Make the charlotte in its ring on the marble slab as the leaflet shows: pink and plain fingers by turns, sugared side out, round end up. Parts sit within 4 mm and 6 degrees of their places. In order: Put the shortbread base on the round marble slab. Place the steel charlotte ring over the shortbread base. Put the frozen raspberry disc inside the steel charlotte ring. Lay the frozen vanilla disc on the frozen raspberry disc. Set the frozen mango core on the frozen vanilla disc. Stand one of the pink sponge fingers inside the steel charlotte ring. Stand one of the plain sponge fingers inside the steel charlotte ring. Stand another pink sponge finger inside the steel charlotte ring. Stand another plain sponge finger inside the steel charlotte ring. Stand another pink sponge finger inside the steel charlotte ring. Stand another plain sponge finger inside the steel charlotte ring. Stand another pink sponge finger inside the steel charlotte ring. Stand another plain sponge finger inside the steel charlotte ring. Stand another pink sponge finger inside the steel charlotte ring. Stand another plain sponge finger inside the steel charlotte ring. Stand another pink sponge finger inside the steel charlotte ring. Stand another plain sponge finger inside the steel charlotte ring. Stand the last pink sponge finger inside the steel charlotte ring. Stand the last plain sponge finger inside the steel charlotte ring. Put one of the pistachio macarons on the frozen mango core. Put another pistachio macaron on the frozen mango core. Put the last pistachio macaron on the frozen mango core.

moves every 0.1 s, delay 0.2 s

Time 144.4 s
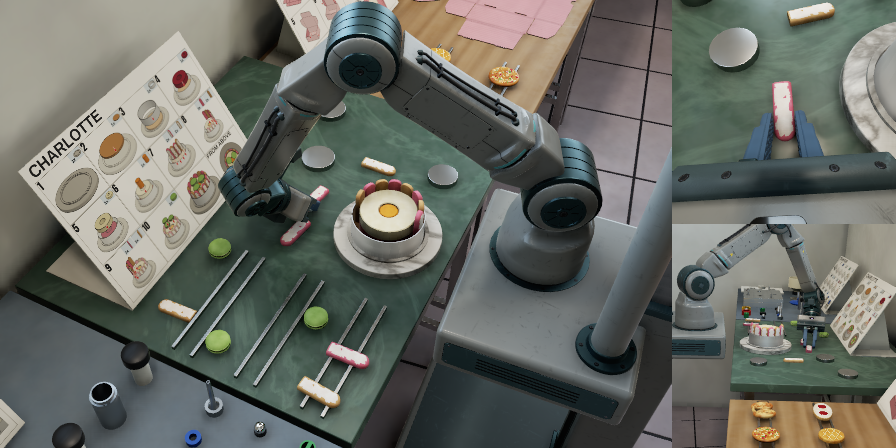C547 R487762509543570557580500440023e509647467

hold
R501492500
R501484499499499498500
R503477497495495493500
R506476494490490488500
R509473491485485482500
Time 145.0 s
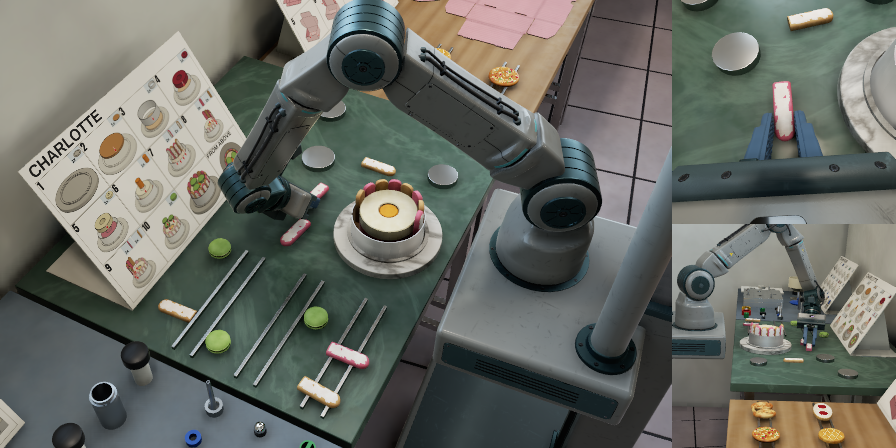C547 R487759509543570557580499440022e510644467

R512472489481481478500
R512472487477478475500
R513472485474476474500
R514473485472475474500
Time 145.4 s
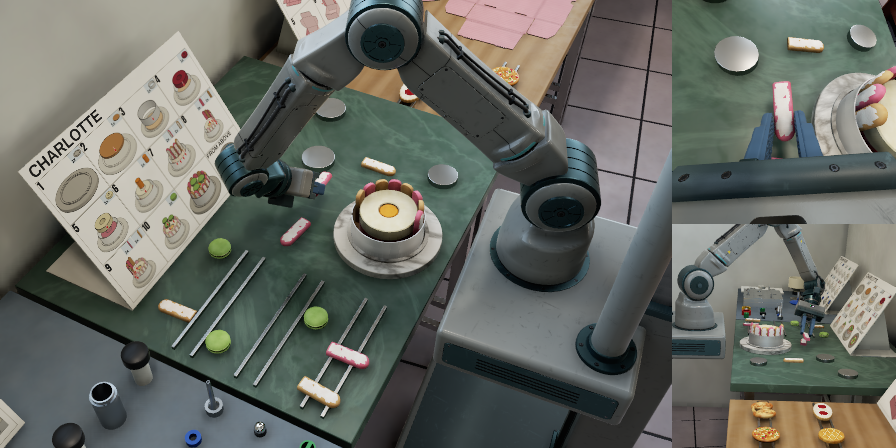C547 R490749506548570553586475455022e516638470

R514475484470475475500
R514477485469475476500
R514478485467475478500
R515480484466474479500
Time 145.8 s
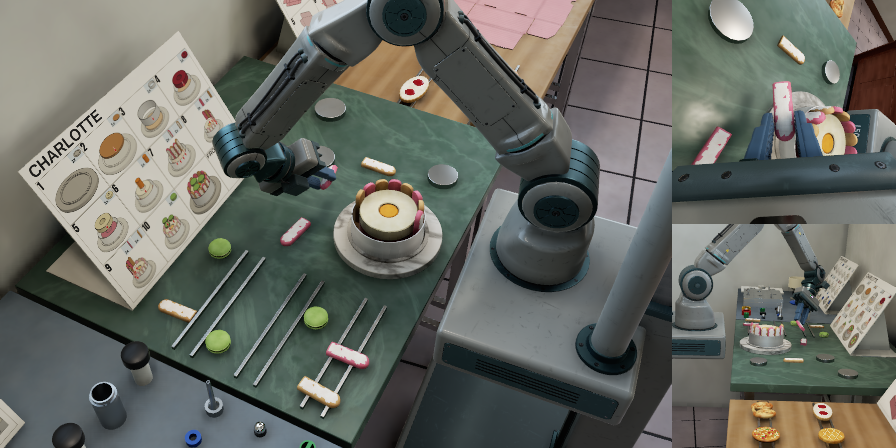C547 R496737499557570542575434507022e523633476

R514482484465474481500
R513485484464474482500
R514488484463475484500
R513494485465476486500
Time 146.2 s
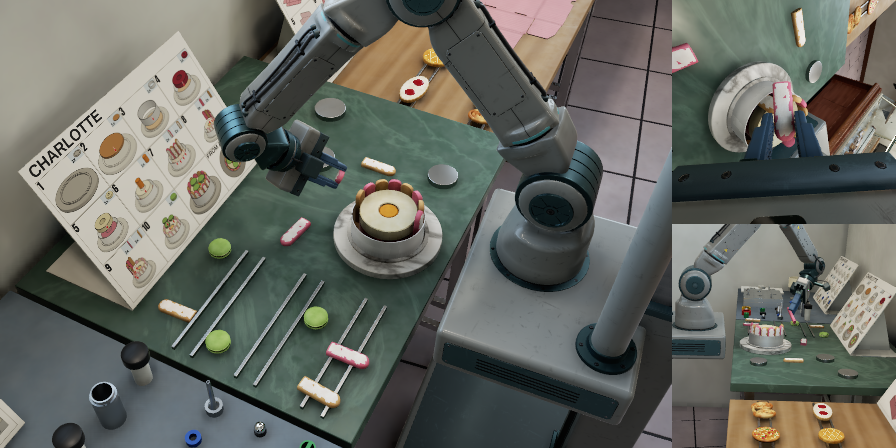C547 R501729493564570531542434562022e529630481

R511500486469479489500
R508509490477485493500
R505514494485491496500
R502511498
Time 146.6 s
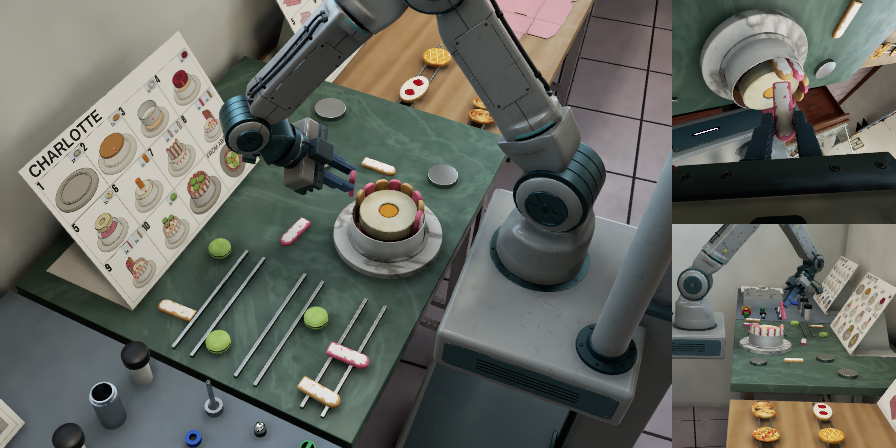C547 R506726486570569519505468595022e532629486

R500505499
R500501500500500500500
hold
hold
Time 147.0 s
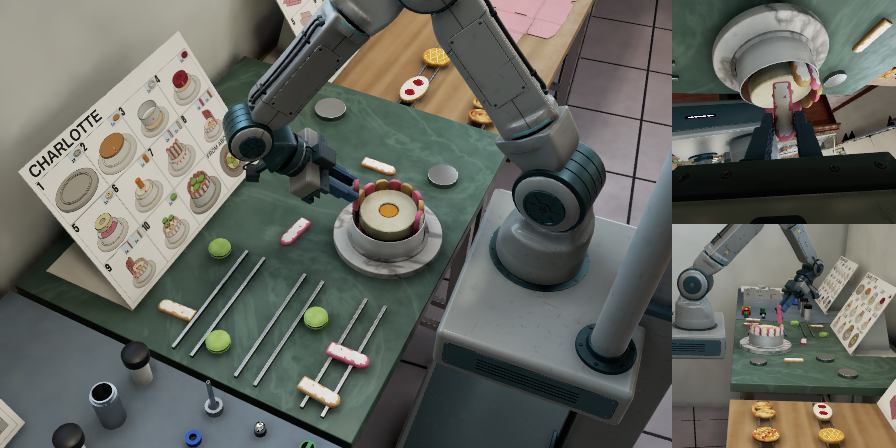C547 R507730485571569516497481598022e530631489

R500505501500501500500
R501511502501502500500
R501516502501503500500
R502517502500503500500
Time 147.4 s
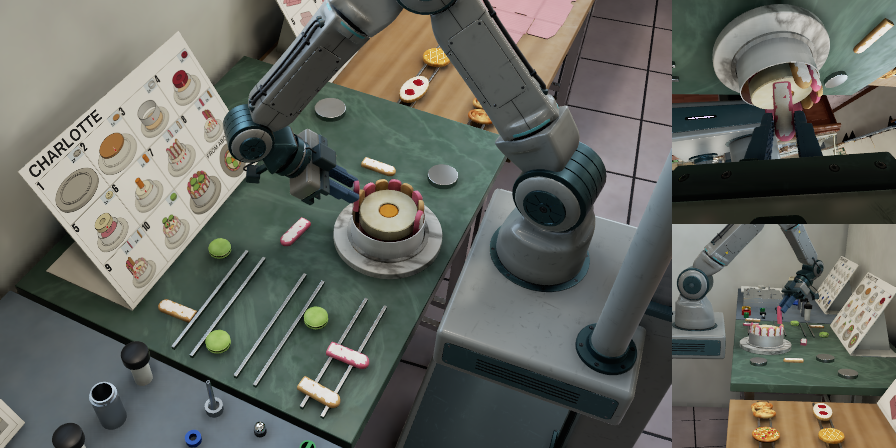C547 R507731485571569515497482598022e530632489

R500516501
R499514501500501500500
R499516500500501500500
R500518501500501500500
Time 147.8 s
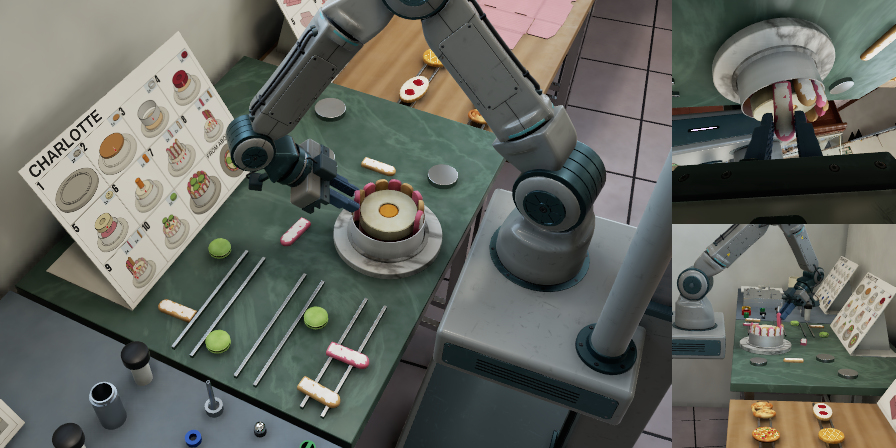C547 R508738486571569513500481598022e527635491

R500517501500501500500
R501512500
R501507500
hold
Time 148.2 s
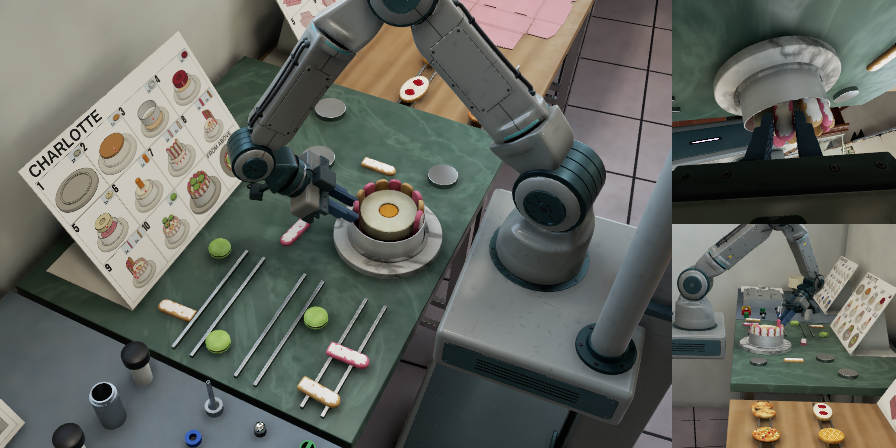C547 R508745486572569512502481598022e523639493

R500500500
hold
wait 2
R500500500500500500504
hold
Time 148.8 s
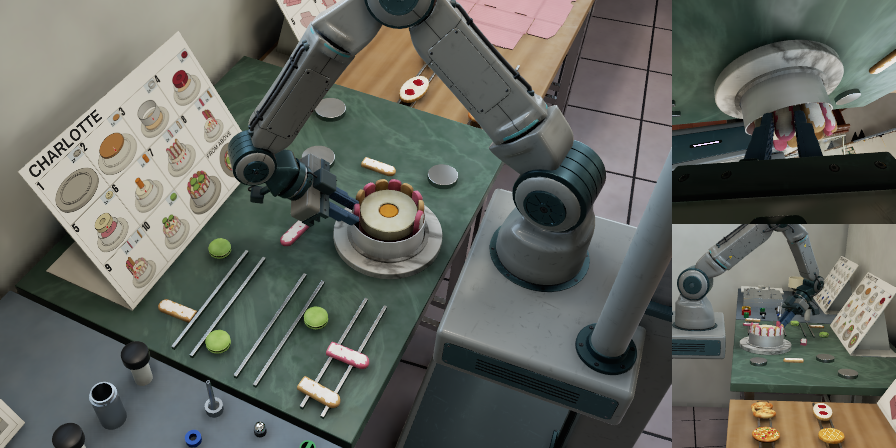C547 R508746486572569512502481598022e522640493

hold
hold
hold
hold
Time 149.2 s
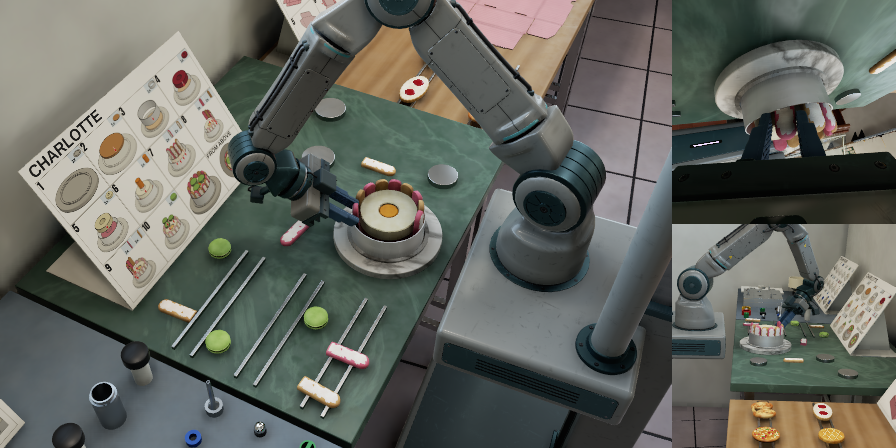C547 R508746486572569512502481598026e522640493

R500498501
R500495502
R500494503
R500494503
R500495503
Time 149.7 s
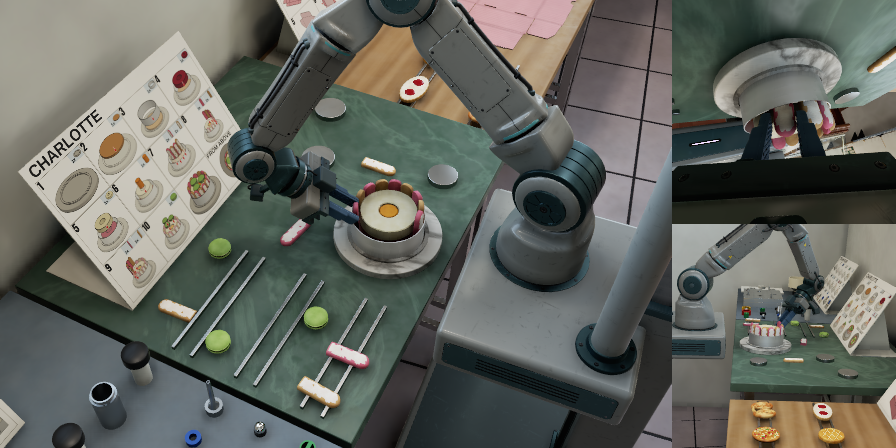C547 R508745486572569512502481598026e523639493

R500494503
R500487503
R499480501
R491482495500502503500
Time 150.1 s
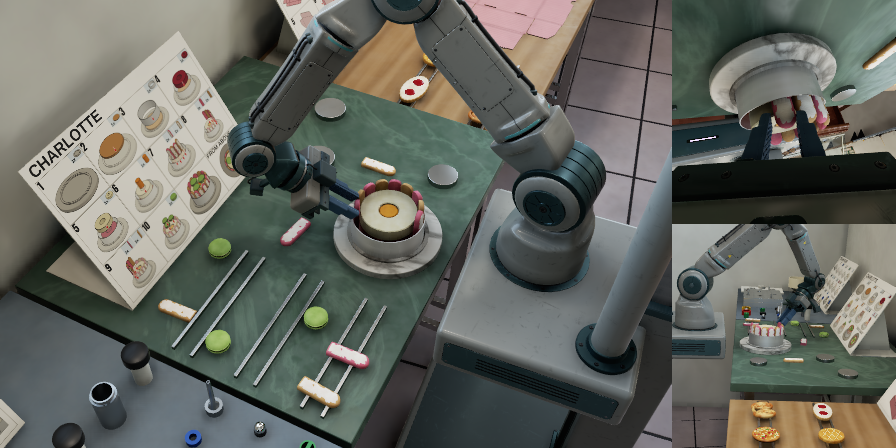C547 R508742488572569512502481598026e524638493

R480491489501503506505
R464502482502505510500
R452509476502506513500
R443514471501507516500
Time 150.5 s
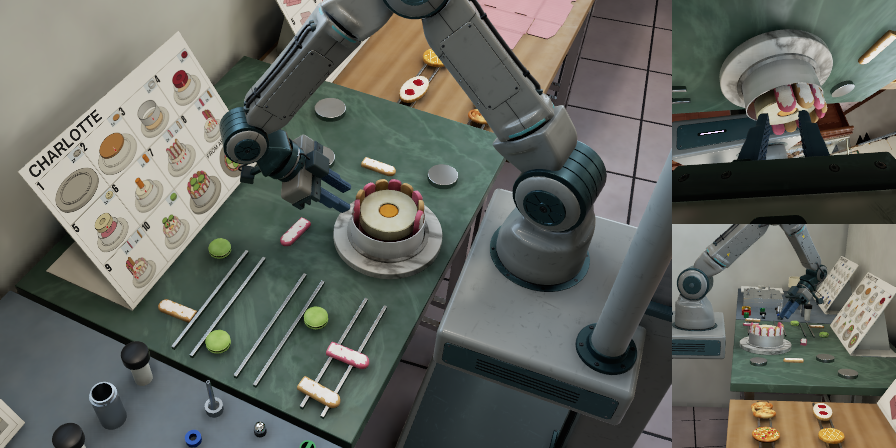C547 R502737485568573511506480598031e527635492

R440516469501507518500
R438517469501507519500
R437518469501507519500
R437518469501508519500
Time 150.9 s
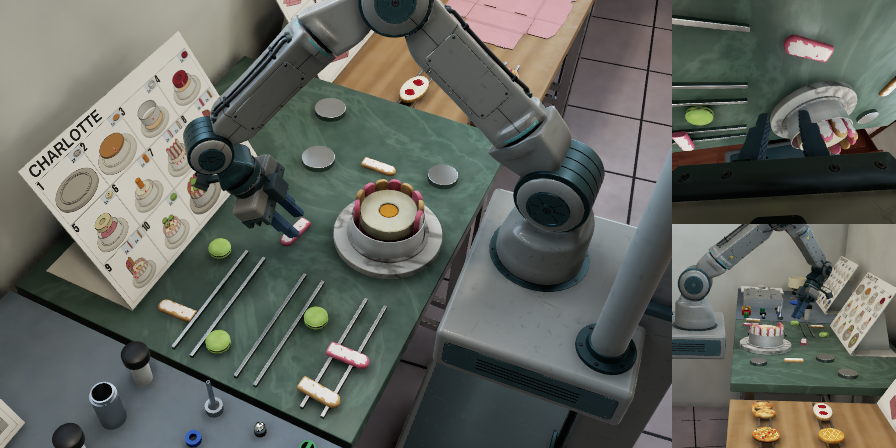C547 R479742474551586507519481596031e520640488

R437518468500508519500
R437518468499507519500
R438519470499506519500
R443518473499505518500
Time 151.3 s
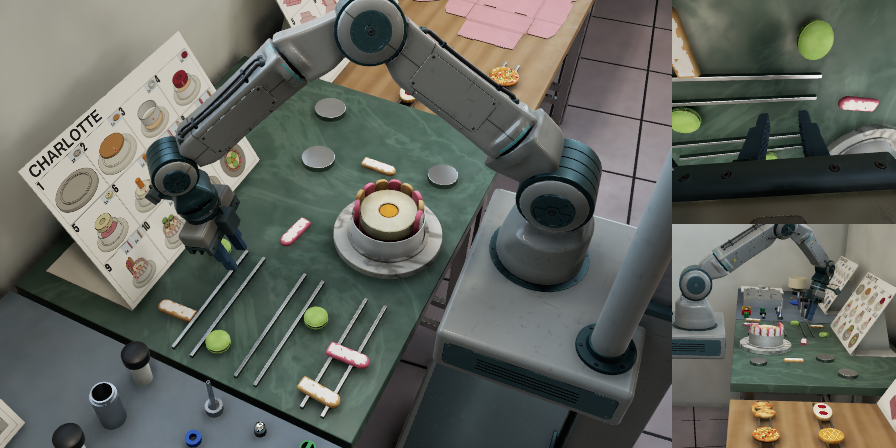C547 R454749462528596504534486593031e511647482

R450517476498504516500
R462514482498503512500
R474511488499502509500
R487506494
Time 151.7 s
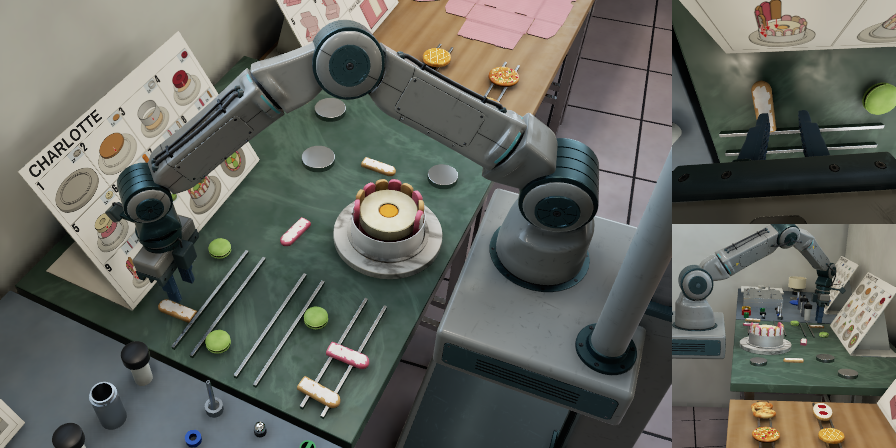C547 R431756451506600501542496591031e503656475

hold
hold
hold
R500500500
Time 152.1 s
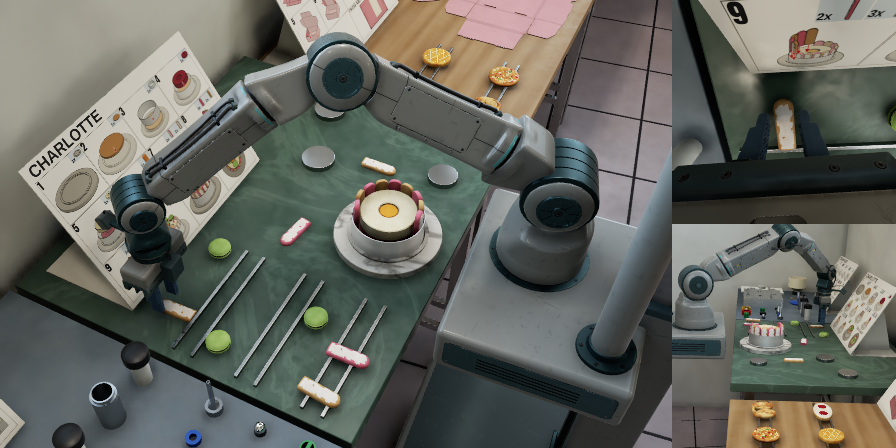C547 R427758449501600501543499590031e501660473

hold
R500504500
R501510500
R501513500
R500512500
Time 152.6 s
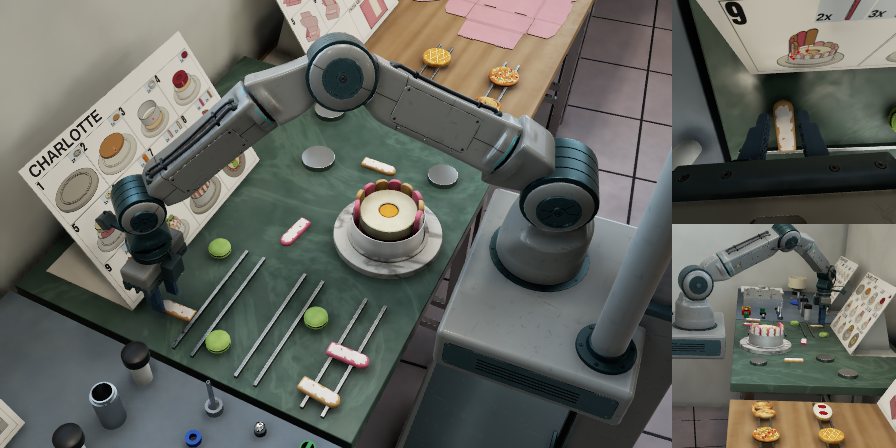C547 R427759449500600501543499590031e501660473

R500508500
hold
hold
hold
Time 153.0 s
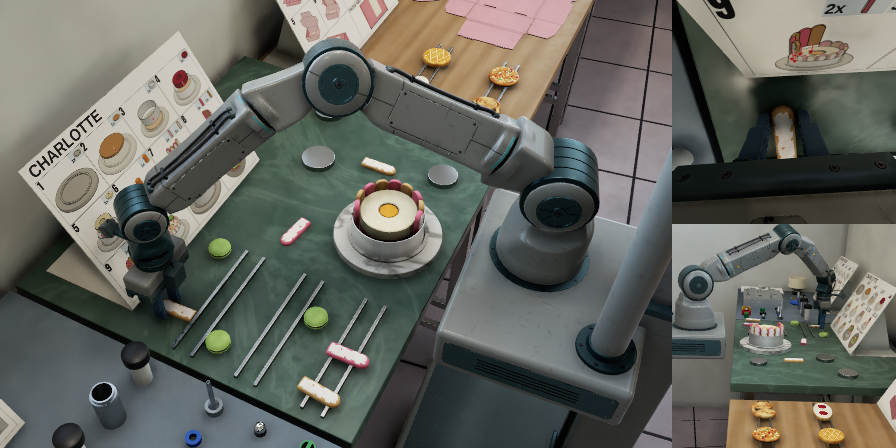C547 R427764449500600501543499590031e499662473

R500500500500500500490
hold
hold
hold
hold
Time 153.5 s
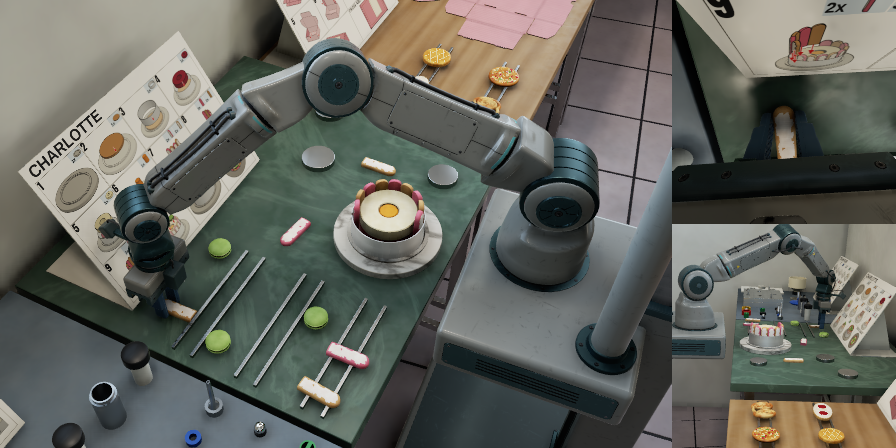C547 R427764449500600501543499590024e499663473

hold
R500493500
R501486500500501500500
R506481502501505498500
R514482505504511494500
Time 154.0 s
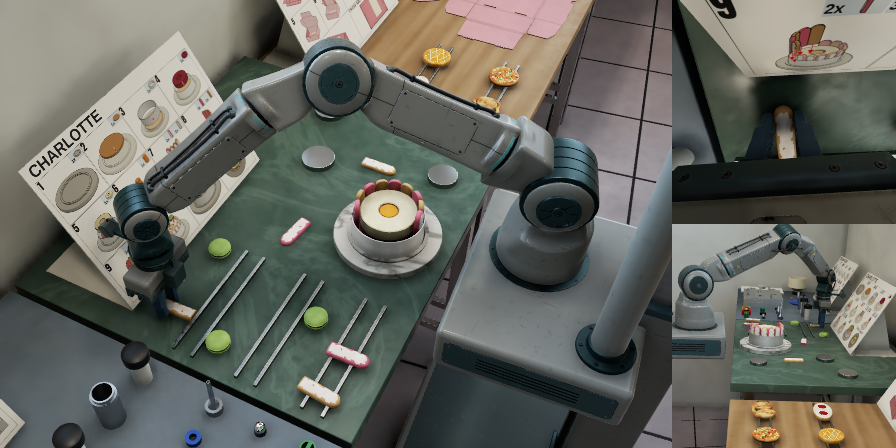C547 R427762449500600501543499590022e500662473

R524484509508519490500
R533486512511526487500
R540486515515532485500
R545486517518535484500
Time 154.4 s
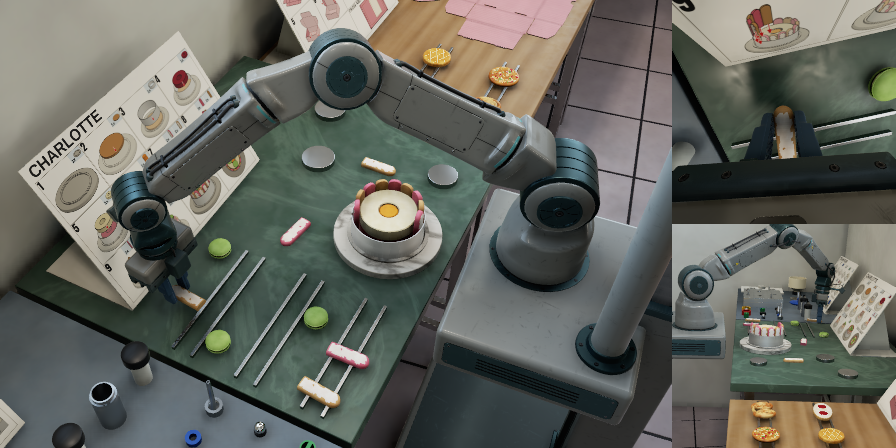C547 R434755451511599507559488580022e502657471

R547485517522535485500
R547484518525534486500
R547484518528533487500
R546485517530532488500
